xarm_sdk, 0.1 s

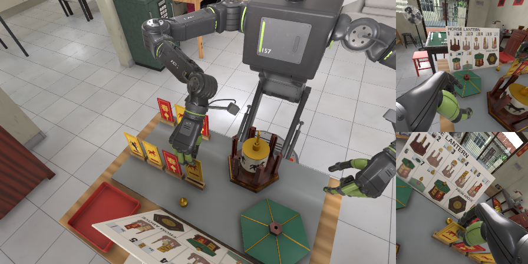R 588 -89 161, 8 1 -100, 100 0 8, 0, tips 15 38 123, 23 53 126, 6 53 125, -10 40 63, -20 39 57. L 469 276 163, 0 -65 -76, -100 0 1, 34, tips 15 -13 124, 15 -80 125, 6 -44 74, -10 -40 66, -21 -39 60. Base. Camera 876 152 732, -53 -37 -76, -50 86 -8
right.set_servo_cartesian([588.1, -89.5, 161.4, 175.7, -0.3, 90.1])
right.set_gripper_position(0)
right.move_thumb(14.9, 38.3, 123.5)
right.move_index(23.4, 52.7, 125.6)
right.move_middle(6.2, 53.2, 124.6)
right.move_ring(-9.6, 40.2, 62.5)
right.move_little(-20.5, 38.9, 56.6)
left.set_servo_cartesian([469.4, 276.1, 163.3, 179.5, -40.4, -89.6])
left.set_gripper_position(298)
left.move_thumb(15.1, -13.2, 124.4)
left.move_index(15.1, -79.9, 125.1)
left.move_middle(6.3, -43.7, 74.3)
left.move_ring(-9.9, -40.0, 65.9)
left.move_little(-21.3, -39.4, 59.7)
base.move(0.0, 0.0, 0.0)

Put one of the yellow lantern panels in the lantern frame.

right.set_servo_cartesian([579.5, -83.1, 210.7, 175.7, -0.3, 90.2])
right.move_thumb(16.0, 48.2, 120.0)
right.move_index(22.2, 47.2, 123.2)
right.move_middle(5.9, 49.2, 122.7)
right.move_ring(-9.6, 40.2, 59.8)
right.move_little(-20.0, 39.9, 54.2)
left.set_servo_cartesian([469.4, 276.3, 163.3, 179.5, -40.4, -89.6])
left.set_gripper_position(299)
left.move_thumb(15.2, -12.9, 124.4)
left.move_index(15.5, -80.4, 125.3)
left.move_middle(6.2, -44.0, 74.9)
left.move_ring(-9.9, -40.1, 65.8)
left.move_little(-21.0, -39.5, 59.8)
base.move(0.0, -0.1, 0.0)
